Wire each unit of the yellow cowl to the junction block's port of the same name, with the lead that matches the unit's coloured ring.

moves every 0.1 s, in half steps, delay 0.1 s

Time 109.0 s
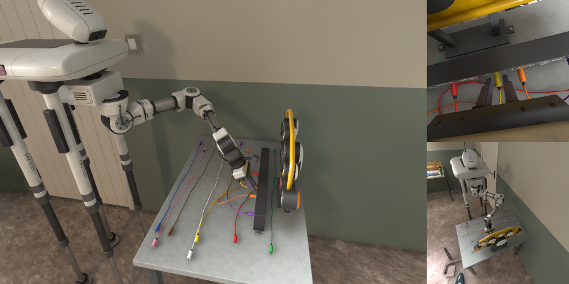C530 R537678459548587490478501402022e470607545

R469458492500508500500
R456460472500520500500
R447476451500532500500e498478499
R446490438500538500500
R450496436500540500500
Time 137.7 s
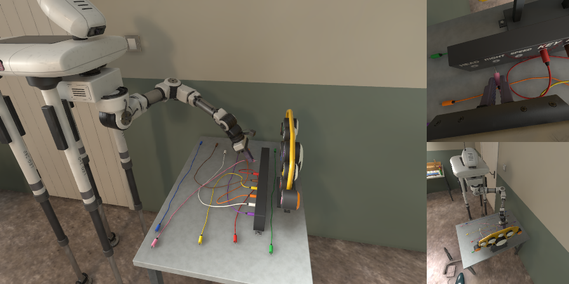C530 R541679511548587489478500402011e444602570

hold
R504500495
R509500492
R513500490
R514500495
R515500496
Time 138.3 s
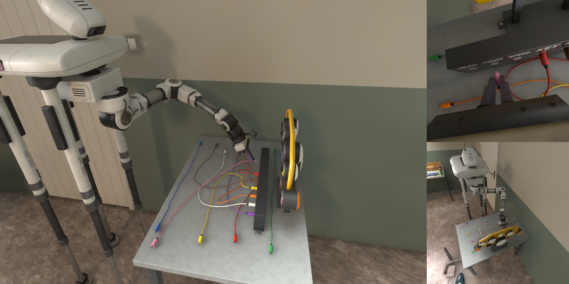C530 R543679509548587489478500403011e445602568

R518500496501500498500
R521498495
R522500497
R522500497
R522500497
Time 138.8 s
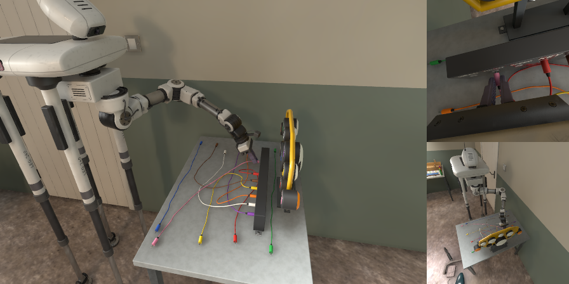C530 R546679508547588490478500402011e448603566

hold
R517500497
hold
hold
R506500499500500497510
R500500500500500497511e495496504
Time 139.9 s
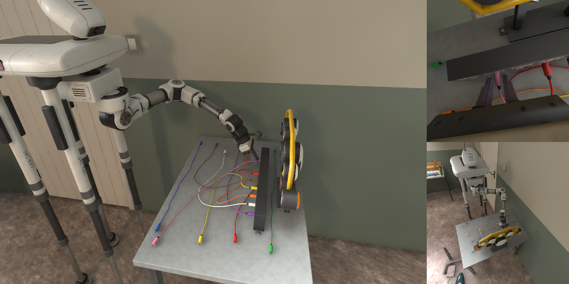C530 R548679508548587490478501402022e449602566

R469460515500492500500
R452462532500480500500e457466525
R442476549500468500500e449470529
R438490556500462500500e447480528
R441496556500460500500e451488523
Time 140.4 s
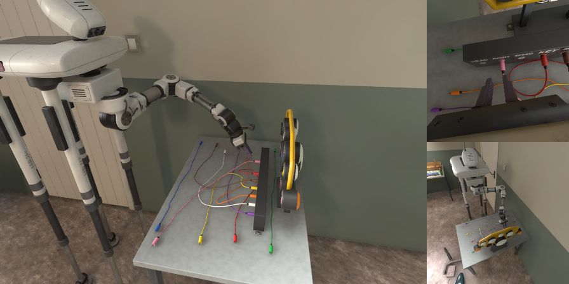C530 R538672514549587496491501400022e441597571

R441502556500460500500e453494520
R442498554500460500500e453494520
R441498556500462500500e457494518
R441504556500462500500e456498515
R442506554500460500500e458498513
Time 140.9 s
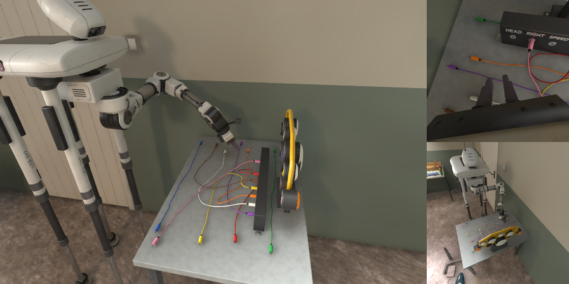C530 R523671529548587514527501404022e428594577

R440508555500460503500
R440502555500460503500
R440506555500460500500
R440508555500460500500e458500509
R440510555500462500500e460498507
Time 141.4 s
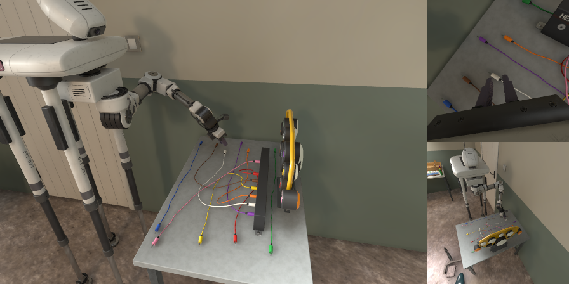C530 R507672544539587530560501420022e416595580

R438512554500462500500e458502506
R438512554500460500500e458506506
R438512554500460503500e459508505
R438512554500460503500e460506503
R436514552500460500500e458508503
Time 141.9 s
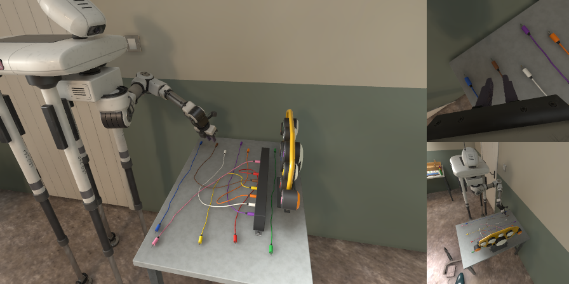C530 R491674558526587542584501446022e405596582

R440512550500462500500e459506502
R447512545500466500500e464506501
R455512537500472503500e470508500
R473502523500484500500e483500500
R488502509500494500500
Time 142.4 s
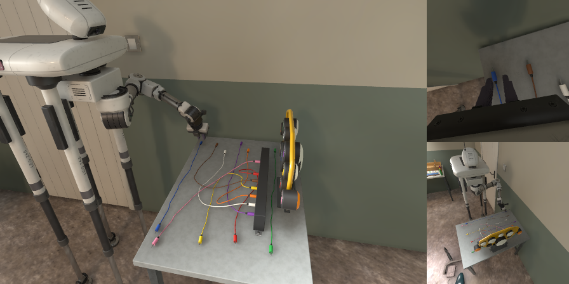C530 R476678571510587549597502477022e393598583

hold
hold
hold
hold
R500516503500498500500
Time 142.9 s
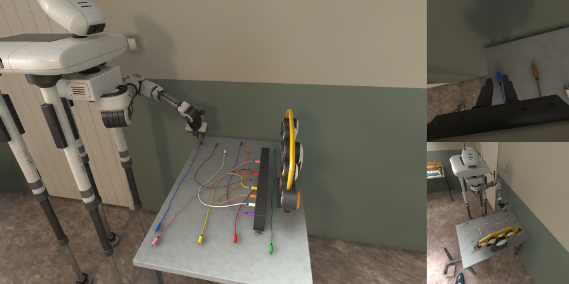C530 R475678572510587549597502478022e393598583

R501532506
R502540507
R501536506501500498495
R500532503
R500526500e507510500
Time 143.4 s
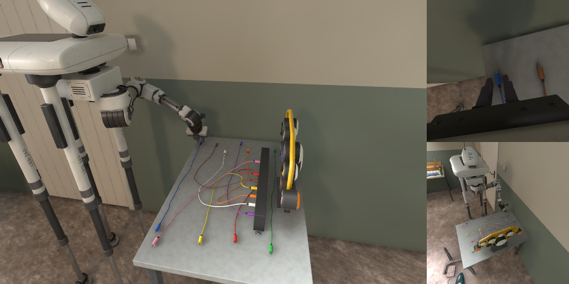C530 R475685573510587549598501479022e394602583

R501516498
hold
hold
R500504500499500502483
hold
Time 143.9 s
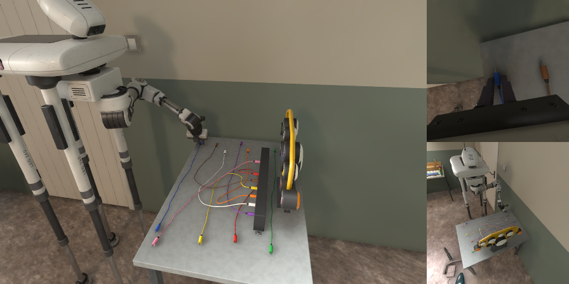C530 R475688573510586550598501479012e395604583

hold
hold
hold
hold
R504478495498502499500
R510452487498506499500
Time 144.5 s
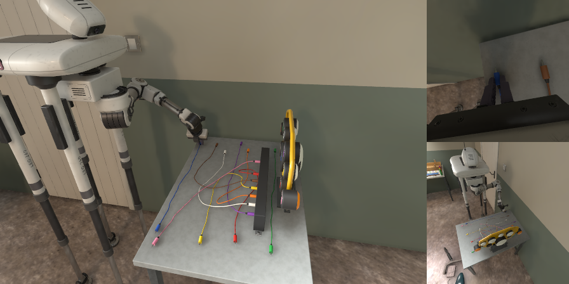C530 R476687573510587549598501478011e395603583

R525440476500518500500
R543450465500532500500e521464498
R554468460500538500500e531472498
R555482459500540500500e531484498
R554490460500540500500e530492497
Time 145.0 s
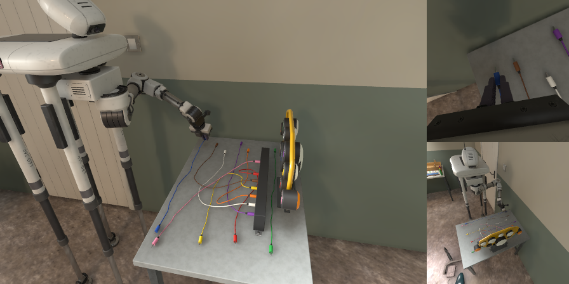C530 R485676565520587545590501457011e398596583

R556490462500540500500e528492496
R556490462500540500500e528492496
R554490460500538500500e528494499
R554492460498538499500e530494497
R554494460498540499500e530494497
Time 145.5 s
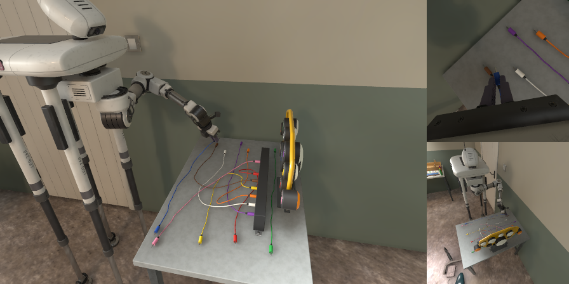C530 R501673554536587534567501426011e408594582

R553496459500540500500e529498494
R553496459501540498500e532496494
R554500458500538500500
R554494460498538499500
R551500458498540499500
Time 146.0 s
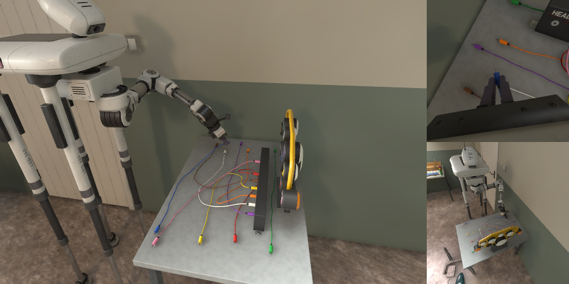C530 R513673544545587520540501408011e415593581

R551500458501540498500
R551502458500538500500
R551502458500538500500e540496487
R551502458498540499500e541496485
R553502459500540500500
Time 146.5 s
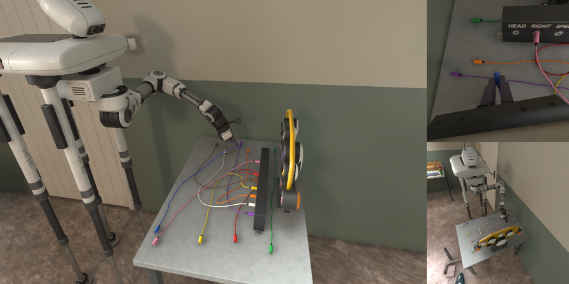C530 R528674532549587501501500400011e426593577

R559508461500536500500
R563518462500530500500
R559524471500520500500
R547524483
R528516493
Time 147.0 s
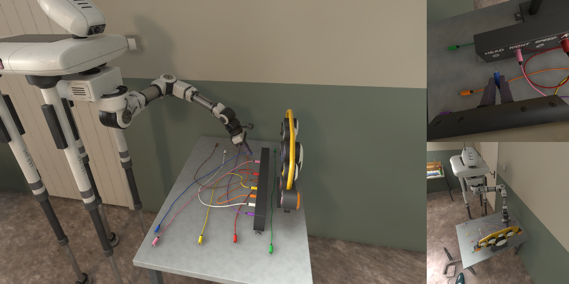C530 R543678523547588489478500402011e439599572

R511506496
hold
R500500500498502499500
R500500500e500494500
R500500500500500500500e501492498
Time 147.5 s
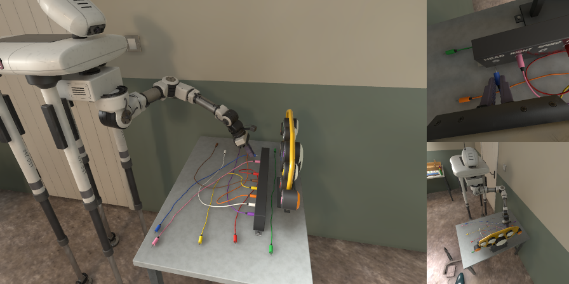C530 R544679523548587489478500403011e441600571

hold
hold
hold
hold
R505498496
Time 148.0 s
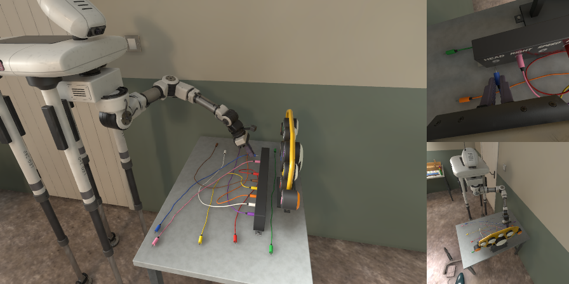C530 R544679523548587489478500402011e441599571

R509496492
R512496491
R513500492
R516500495
R518500496
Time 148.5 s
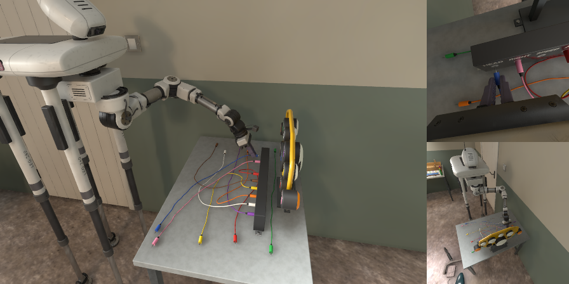C530 R547678521548587489478500402011e443599570

R521498495
R522498497
R521498495
R521498495
R517498497
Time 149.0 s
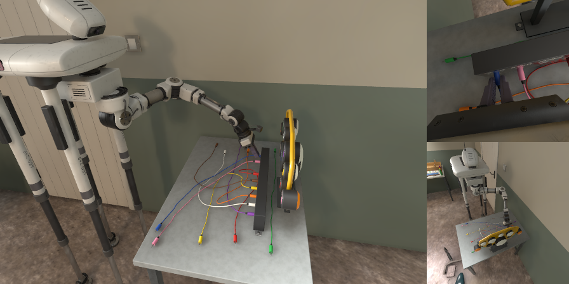C530 R550678520546588489478500402011e447600568

hold
hold
R508498499499500494510
R500498500499500494511
hold
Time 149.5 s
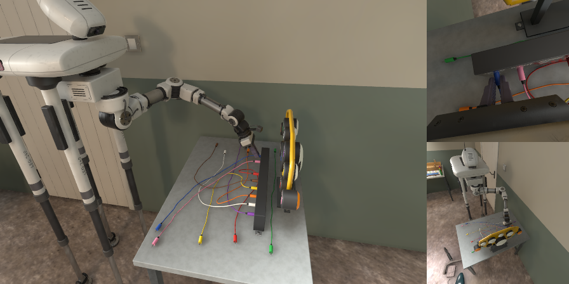C530 R550678520546588489478500402011e447600568

hold
hold
R497498500e497492500
R490486503e492482504
R485470504
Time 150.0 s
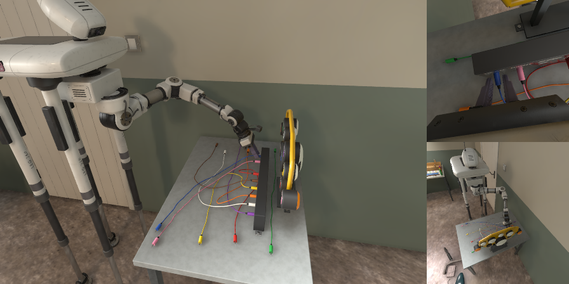C530 R550678520548587489478500402022e446600568

R482462504
R482470504
R489480502
hold
hold
